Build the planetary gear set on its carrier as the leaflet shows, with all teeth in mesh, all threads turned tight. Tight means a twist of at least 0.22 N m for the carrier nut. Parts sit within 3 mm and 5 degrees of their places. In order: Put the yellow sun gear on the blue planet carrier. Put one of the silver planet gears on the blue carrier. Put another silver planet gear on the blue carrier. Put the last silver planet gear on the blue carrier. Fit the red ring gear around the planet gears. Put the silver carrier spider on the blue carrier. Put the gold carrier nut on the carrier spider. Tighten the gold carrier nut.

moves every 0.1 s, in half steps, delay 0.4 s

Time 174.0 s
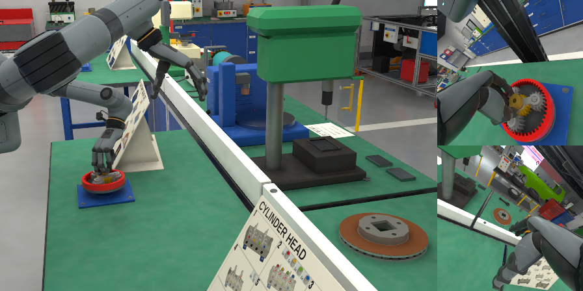C520 R475579553500600500600500502096t517487622i529606623m506607625r482607621e426543468 L405664637505600497537501593016t514470623i526429625m506445620r486457556e330597679

hold
Lt508476491i498519495m500503499
hold
R496498498 L491500501
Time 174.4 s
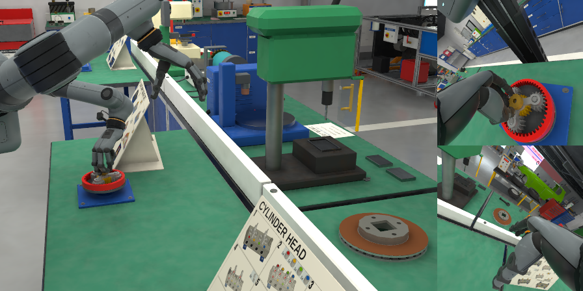C520 R475580553500600500600500502096t517487622i529606623m506607625r482607621e426543468 L405664637504600496537502593012t511466622i526430625m506446620r486457556e331597679

L497500499500500500500
hold
Li498520494m500502500
Lt509481492
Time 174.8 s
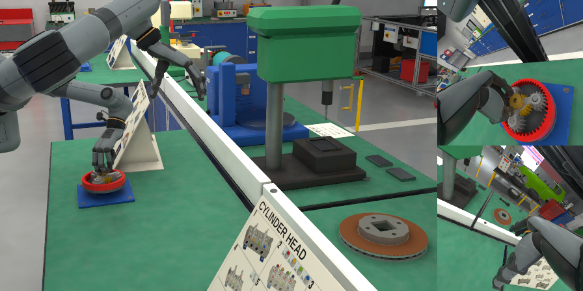C520 R475579554500600500600500502096t517487622i529606623m506607625r482607621e426543468 L405664637505600496537502593009t510464621i526430625m506448619r486457556e331598679

Lm500505499
L494504510i499516495
hold
hold
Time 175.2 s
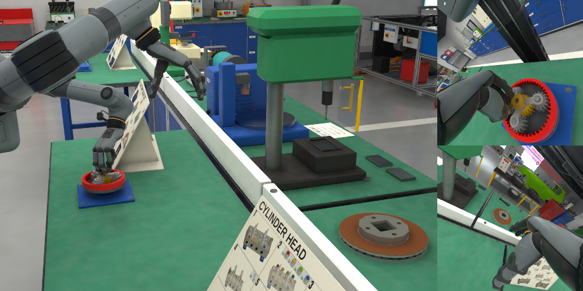C520 R474579553500600500600500502096t517487622i529606623m506607625r482607621e426543467 L406664636506600496537502593001t511457620i525434625m506446620r486457556e332598679

L493506511t506494497i499511497m500501500r500500502
Lt504512502i500500499m500488502r500501505
R499498505 Lt502527504i501490500m500480503r500502509
Lt501531505i501488500m500480503r500502508
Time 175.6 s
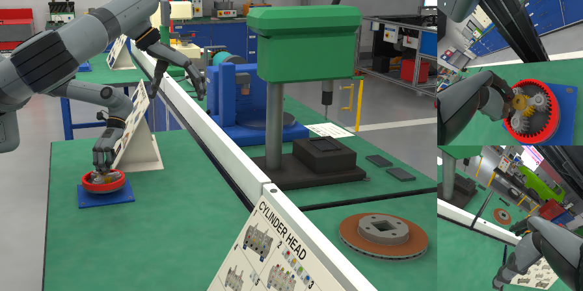C520 R474579553500600500600500502096t517487622i529606623m506607625r482607621e426543467 L406664635506600496537502593000t513454619i525435625m506445621r486457556e332598679

R499498505 Lt503532504i501488500m500486501
Lt504519501i501495500m500494500
Lt502504500i500499500m500498500r500500501
R501502495 L502498496t501497500
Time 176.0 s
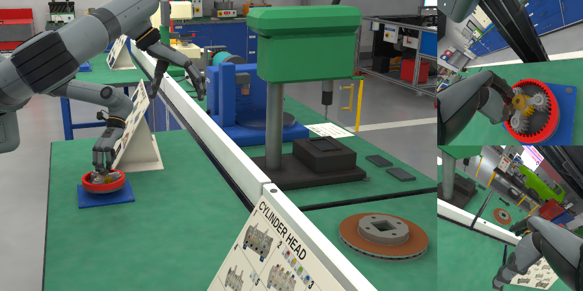C520 R474579553500600500600500502096t517487622i529606623m506607625r482607621e426543467 L406663636506600496537501593018t514465620i526430625m506431624r487459563e332598679

L495486499501502502500t500495500i500501500
L483468503502504503500t500496501m500501500
L489442513
L503418524
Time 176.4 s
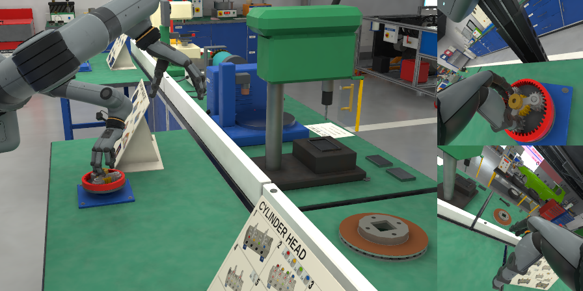C520 R474579554500600500600500502096t517487622i529606623m506607625r482607621e426543468 L405664637505600496537502593051t517490623i526422625m506422625r487460566e331598679

L513412534
L519418544
R500500500 L518438543
L514458531
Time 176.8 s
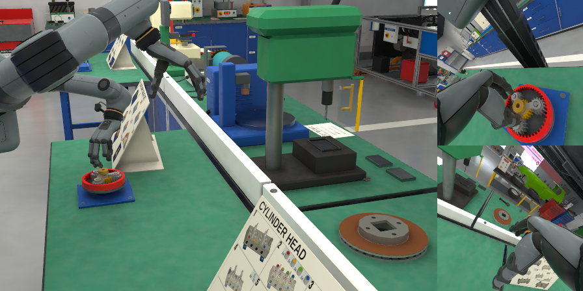C520 R474579554500600500600500502096t517487622i529606623m506607625r482607621e426543467 L403655639504600497538501592045t517484624i526423625m506423625r487460567e330594680

R499498503 L506480518
hold
hold
hold
